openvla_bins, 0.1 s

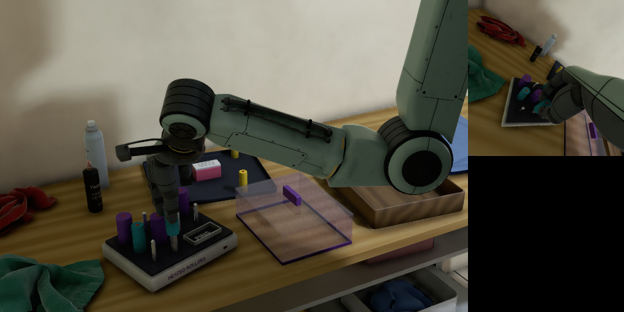R -113 93 1110, 4 90 44, -30 -41 86, 11, tips 19 40 148, 31 68 150, 7 73 149, -13 51 67. Base. Camera 691, -3 -90 -44

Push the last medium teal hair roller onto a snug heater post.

128 133 130 128 128 128 0 128 128 128 128 128 128 128 128 128 128 128 128 128 128 128
